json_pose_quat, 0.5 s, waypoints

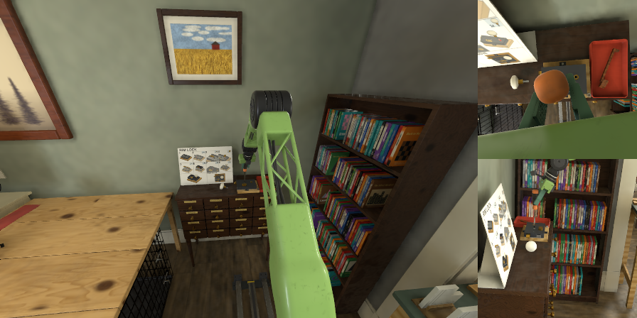R 1014 -182 181, 45 -5 -89, -5 -100 3, 32. Camera 28 168 744, 86 -26 -43, -29 -96 0
{"arm": {"position": [1.014, -0.182, 0.181], "rotation": [0.020, 0.972, -0.023, 0.233], "gripper": 0.032}}

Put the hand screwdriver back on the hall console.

{"arm": {"position": [1.016, -0.179, 0.197], "rotation": [0.008, 0.972, 0.039, 0.232], "gripper": 0.000}}
